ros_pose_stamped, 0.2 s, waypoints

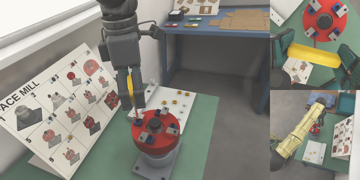R 789 134 270, 1 0 -100, -34 94 0, 82. Base. Camera 658 434 522, 30 -73 -61, -95 -28 -14
pose: {position: {x: 0.7886, y: 0.1342, z: 0.2697}, orientation: {x: -0.170, y: 0.985, z: -0.002, w: 0.003}}
gripper: {position: 0.0825}
base: {forward: 0.0000, left: 0.0000, turn_left: 0.000}

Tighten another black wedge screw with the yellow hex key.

pose: {position: {x: 0.7898, y: 0.1341, z: 0.2694}, orientation: {x: -0.170, y: 0.985, z: -0.002, w: 0.003}}
gripper: {position: 0.0726}
